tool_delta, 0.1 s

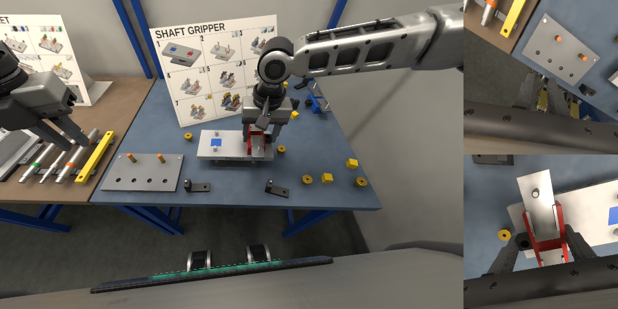R 80 344 307, 0 100 0, -100 0 3, 70. L -314 241 203, 0 100 0, 94 0 33, 22. Base. Head -6 54. Camera 428, 0 81 58, 100 0 0

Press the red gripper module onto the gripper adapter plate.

R501500499500500500512 L500500500 B500500500 E500499
